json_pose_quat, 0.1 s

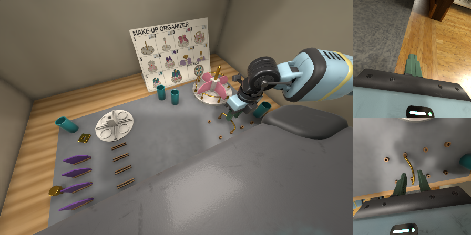R 339 -365 877, 1 0 -100, -1 -100 0, 29. L -161 268 388, -82 0 -57, 0 100 0, 0. Base. Head -25 56. Camera 182 -30 1289, 51 -24 -83, -42 -91 0
{"right": {"position": [0.339, -0.365, 0.877], "rotation": [0.000, 1.000, -0.004, 0.003], "gripper": 0.029}, "left": {"position": [-0.161, 0.268, 0.388], "rotation": [0.463, -0.003, -0.886, 0.000], "gripper": 0.000}, "base": [0.000, 0.000, 0.000], "head": [-0.437, 0.977]}

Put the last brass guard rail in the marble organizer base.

{"right": {"position": [0.339, -0.364, 0.851], "rotation": [0.000, 1.000, -0.003, 0.002]}, "left": {"position": [-0.161, 0.267, 0.388]}}
